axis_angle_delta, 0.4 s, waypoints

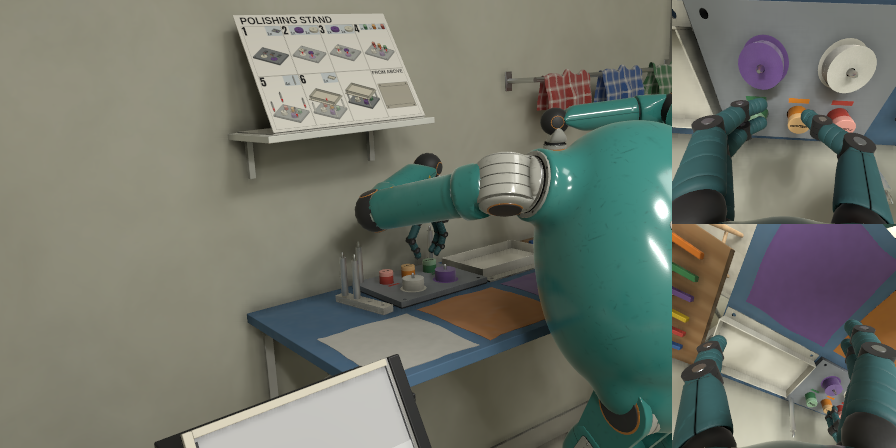R 464 -180 181, -1 0 -100, -73 68 1, 126, tips 0 -75 146, 12 74 147, -12 74 147. L 567 156 96, 15 -1 -99, -20 98 -4, 37, tips 0 28 146, 12 -26 147, -12 -27 146. Base. Camera -974 928 558, 93 -31 -21, -33 -94 -7

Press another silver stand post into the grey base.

right position: 0.0 0.0 0.0
left position: -8.6 13.7 -0.4; rotation: 0.25 0.96 -0.08 4.3; gripper: 3.8; thumb: 0.0 0.0 0.0; index: 0.0 0.0 0.0; middle: 0.0 0.0 0.0
base: 0.0 0.0 0.0
